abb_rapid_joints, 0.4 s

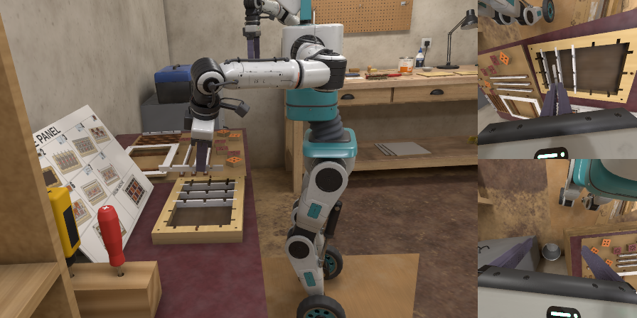R joints 135 54 -100 124 -54 98 -110, 310 -208 281, 0 0 -100, 0 100 0, 128. L joints 102 106 -96 73 110 -92 -18, 290 638 118, 25 -33 -91, -18 91 -38, 5. Torso joints 386. Base. Camera -19 1447 450, 23 -91 -35, -97 -23 -5
T_ROB_R: MoveAbsJ [135.0,54.0,-100.2,123.7,-53.5,97.6,-110.1], vmax, fine, tool0;
T_ROB_R: g_MoveTo 128.0;
T_ROB_L: MoveAbsJ [102.0,106.1,-96.3,73.2,109.8,-91.9,-18.3], vmax, fine, tool0;
T_ROB_L: g_MoveTo 5.3;
Set_torso [385.6];
Set_base [0.0,0.0,0.0];

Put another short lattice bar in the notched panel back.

T_ROB_R: MoveAbsJ [134.9,53.9,-100.2,123.7,-53.6,97.6,-110.2], vmax, fine, tool0;
T_ROB_L: MoveAbsJ [102.0,98.9,-108.5,45.3,118.1,-92.9,-41.2], vmax, fine, tool0;
T_ROB_L: g_MoveTo 0.3;
